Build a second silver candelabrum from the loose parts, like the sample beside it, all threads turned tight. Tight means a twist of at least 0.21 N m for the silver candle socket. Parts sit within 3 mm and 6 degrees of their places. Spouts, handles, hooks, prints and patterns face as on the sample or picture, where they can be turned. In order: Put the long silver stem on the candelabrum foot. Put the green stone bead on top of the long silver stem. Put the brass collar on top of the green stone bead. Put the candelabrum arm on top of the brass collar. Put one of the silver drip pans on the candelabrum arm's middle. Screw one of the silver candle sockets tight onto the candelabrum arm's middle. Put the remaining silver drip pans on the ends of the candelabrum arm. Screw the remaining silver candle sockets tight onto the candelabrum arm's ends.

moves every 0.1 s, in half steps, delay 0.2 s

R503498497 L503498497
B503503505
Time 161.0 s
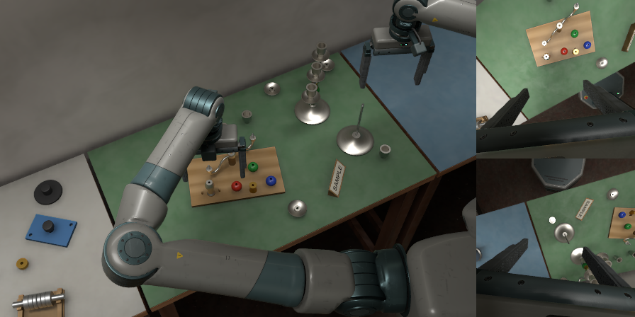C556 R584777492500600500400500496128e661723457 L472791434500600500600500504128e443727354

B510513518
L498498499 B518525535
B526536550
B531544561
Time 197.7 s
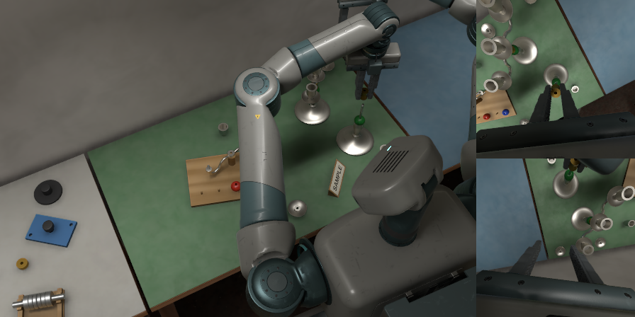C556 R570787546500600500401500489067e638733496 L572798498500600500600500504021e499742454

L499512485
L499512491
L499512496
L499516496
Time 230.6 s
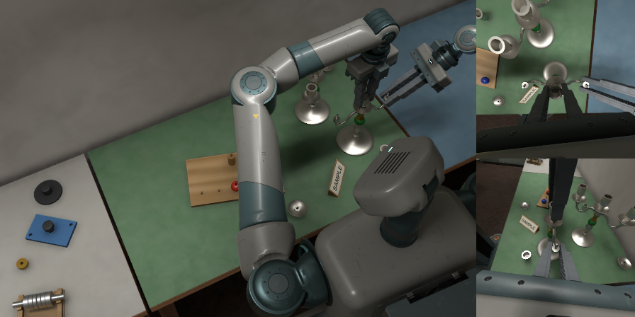C556 R588810504426564479473500596017e701761461 L572800496500600500593500537029e497741454

L497502497500646500500
L497502497500646500500
L497502497500648500500
L497502497500648500500e507516504
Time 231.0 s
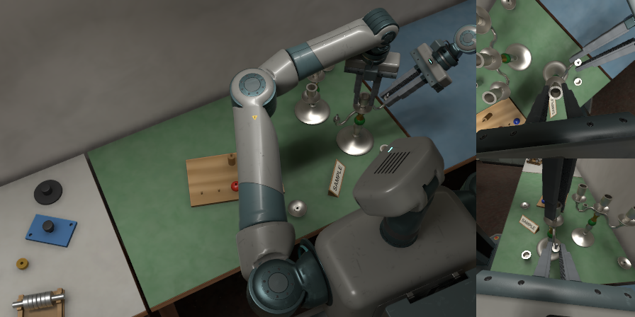C556 R588810504426564479473500596017e701761461 L572800496500600500591500459029e497743454

L497500497500648500500
L497502497500646500500
L497502497502646501500e506508502
L497502497502646501500
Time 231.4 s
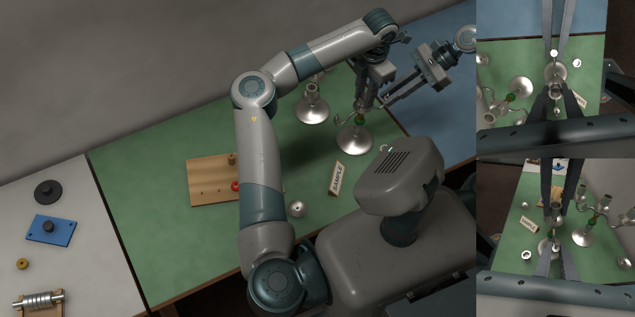C556 R588810504426564479473500596017e701760461 L572800496500600500533500406029e498745455

L497502497500646500500
L497502497502646501500
L497502497500646500500
L497502497500648500500e506504502
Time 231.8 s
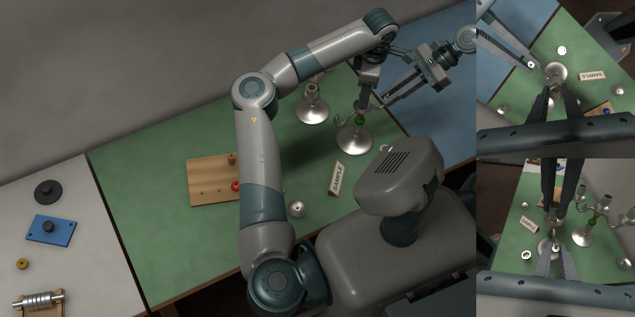C556 R588810504426564479473500596017e701760461 L572800496500600500455500411029e498746455

L499502497500648500500e503480497
L497502497500646500500
L497502497500646500500
L497502497500646500500e502506501
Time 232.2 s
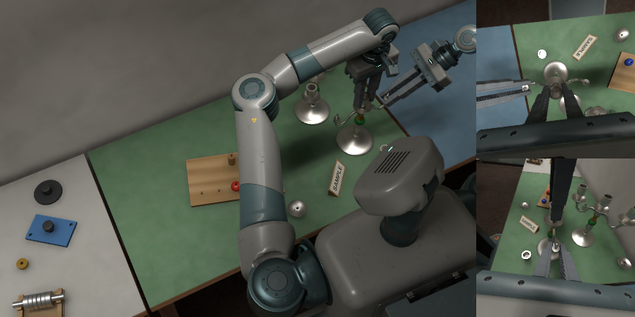C556 R588810504426564479473500596017e701760461 L572800496500600500404500471029e498745455

L497502497500640500500
L497500497500602500500
L497500497500558500500
hold
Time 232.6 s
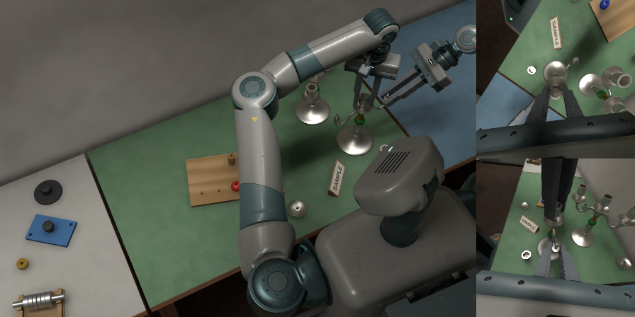C556 R588810504426564479473500596017e701760461 L572800496500600500412500547029e498745455

hold
hold
hold
L497502497500502500512
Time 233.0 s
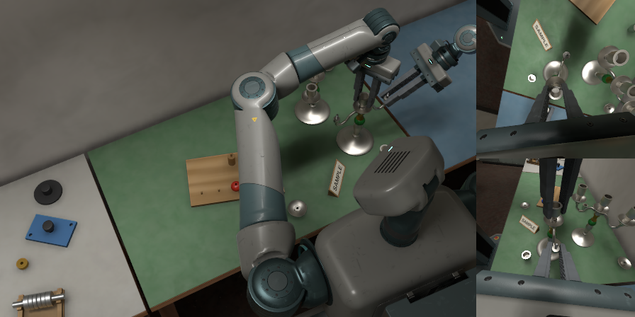C556 R588810504426564479473500596017e701760461 L572800496500600500421500561029e498745455

hold
hold
hold
L501498496500474500500
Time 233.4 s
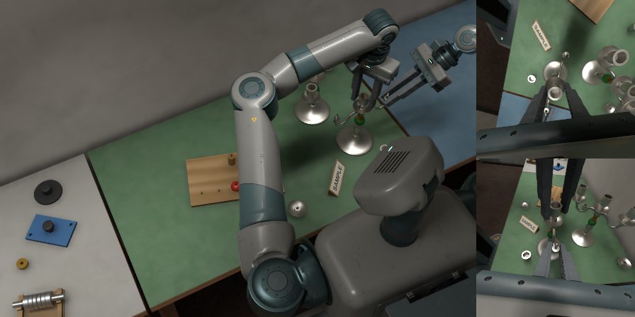C556 R588810504426564479473500596017e701760461 L571800496500600500421500561041e498746455

L501498496500430500500
L499498497500388500500e504494499
L499498497500364500500
L499496497500354500500e501484496
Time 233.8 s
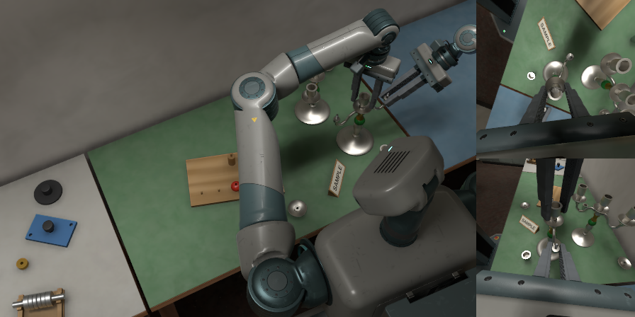C556 R588810504426564479473500596017e701760461 L572800496500600500407500536041e498746455

L499496496502352501500
L499496497502350501500
L499498497500350500500
L497498497500350500500e503492499
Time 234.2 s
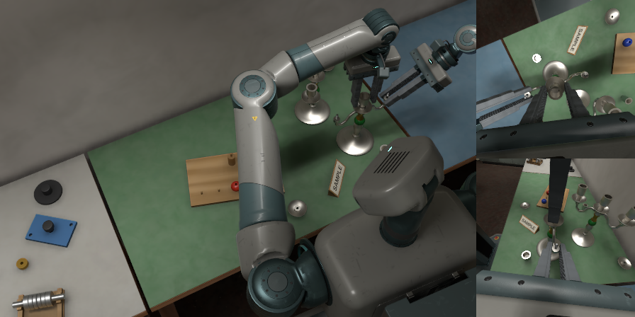C556 R588810504426564479473500596017e701760461 L572800496500600500410500457041e498743454

L497498497500350500500
L499498497500350500500e503482497
L499498496500350500500
L499498497500350500500
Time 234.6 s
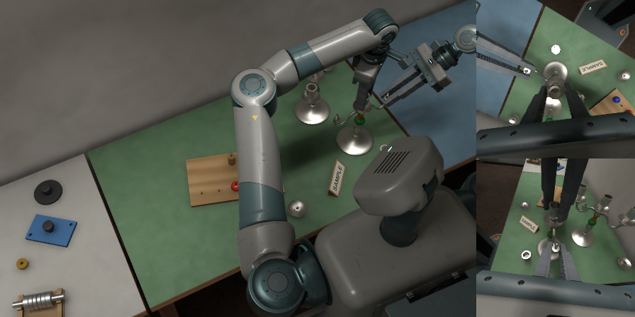C556 R588810504426564479473500596017e701760461 L571800496500600500471500404041e497741454

L499498497500350500500e507486498
L499498497500350500500
L499498497500350500500e506480496
L499498496500350500500
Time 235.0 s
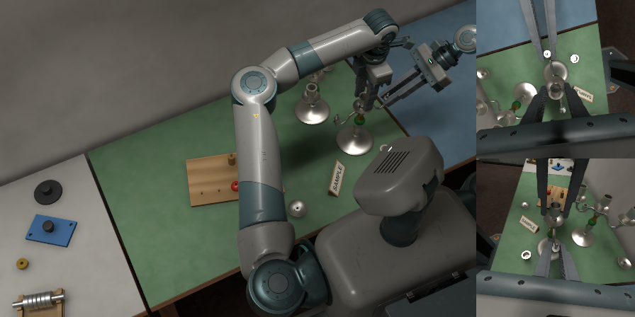C556 R588810504426564479473500596017e701760461 L572800496500600500552500414041e498739454

L499498496500350500500
L499498496500348500500e508480496
L499496497500348500500
L499496497500374500500
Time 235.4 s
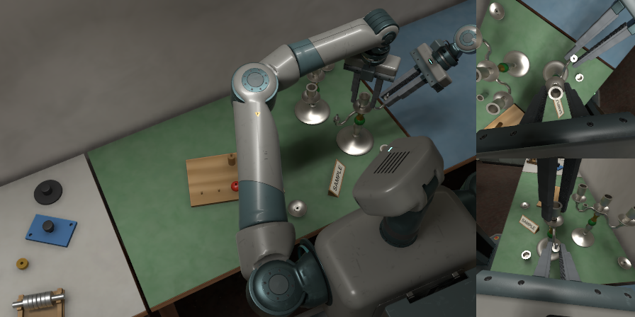C556 R588810504426564479473500596017e701760461 L572800496500600500598500481041e498735453

L499498497500420500500
hold
L499498497500486500500
hold
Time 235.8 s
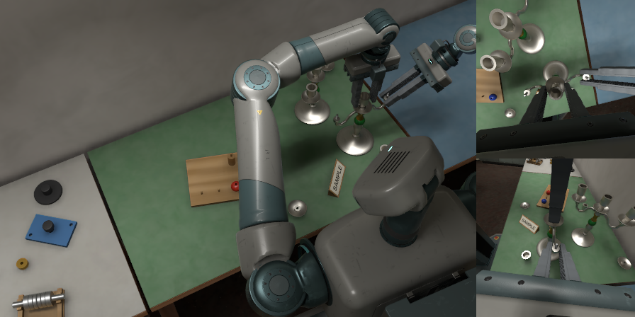C556 R588810504426564479473500596017e701760461 L572800496500600500594500535041e498733452

hold
L499498496500500500460
hold
hold
